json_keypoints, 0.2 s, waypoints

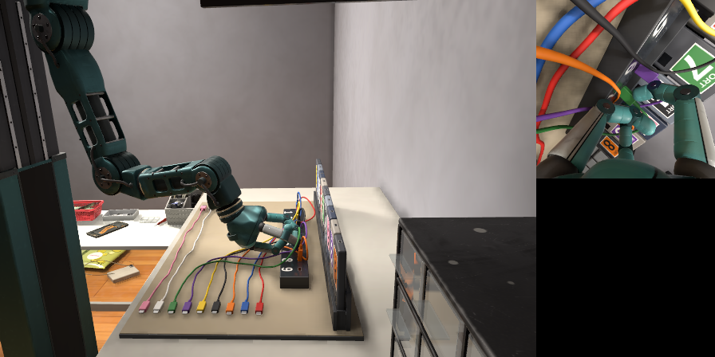R 619 -49 48, 89 14 -43, 41 13 90, 26, tips 0 30 107, 17 10 137, -13 8 137. Base. Camera 759 -858 436, -23 93 -27, 97 24 -3
{"arm": {"points": [511.7, -66.4, 99.2, 609.3, -52.0, 27.1, 628.4, -46.2, 68.9], "thumb": [0.0, 29.6, 106.9], "index": [16.6, 9.6, 137.1], "middle": [-13.4, 7.7, 137.0]}, "base": [0.0, 0.0, 0.000]}

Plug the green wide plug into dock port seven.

{"arm": {"points": [512.3, -65.3, 99.5, 612.2, -50.2, 32.8, 625.4, -46.1, 60.7], "thumb": [0.0, 28.7, 107.9], "index": [3.7, 1.6, 128.0], "middle": [-0.4, 0.7, 127.9]}, "base": [-0.1, 0.0, 0.000]}
